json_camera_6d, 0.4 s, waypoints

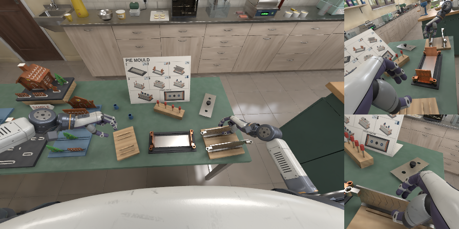R 281 79 728, -48 48 74, -11 -86 49, 31, tips 15 23 124, 24 69 125, 7 70 125, -10 40 67, -21 39 60. L -279 75 590, 45 60 66, -72 69 -13, 33, tips 15 -23 124, 24 -71 125, 6 -71 125, -10 -40 66, -21 -39 60. Base. Head -3 55. Camera 725, 0 -57 -82
{"right": {"position": [0.281, 0.079, 0.728], "rotation": [-0.870, -0.155, -0.468, -0.110, -0.865, 0.490], "gripper": 0.031, "thumb": [0.015, 0.023, 0.124], "index": [0.024, 0.069, 0.125], "middle": [0.007, 0.070, 0.125], "ring": [-0.010, 0.040, 0.067], "little": [-0.021, 0.039, 0.060]}, "left": {"position": [-0.279, 0.075, 0.590], "rotation": [0.533, 0.412, -0.739, -0.715, 0.686, -0.133], "gripper": 0.033, "thumb": [0.015, -0.023, 0.124], "index": [0.024, -0.071, 0.125], "middle": [0.006, -0.071, 0.125], "ring": [-0.010, -0.040, 0.066], "little": [-0.021, -0.039, 0.060]}, "base": [0.000, 0.000, 0.000], "head": [-0.051, 0.961]}

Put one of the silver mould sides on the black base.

{"right": {"position": [0.281, 0.081, 0.730], "rotation": [-0.872, -0.157, -0.463, -0.108, -0.862, 0.496], "gripper": 0.014, "thumb": [0.016, 0.037, 0.121], "index": [0.023, 0.061, 0.123], "middle": [0.006, 0.062, 0.123], "ring": [-0.010, 0.041, 0.064], "little": [-0.021, 0.040, 0.058]}, "left": {"position": [-0.279, 0.075, 0.590], "rotation": [0.532, 0.424, -0.733, -0.722, 0.680, -0.131], "gripper": 0.033, "thumb": [0.014, -0.023, 0.124], "index": [0.024, -0.071, 0.125], "middle": [0.006, -0.071, 0.125], "ring": [-0.010, -0.040, 0.066], "little": [-0.021, -0.039, 0.059]}, "base": [0.000, 0.000, 0.000], "head": [-0.052, 0.961]}
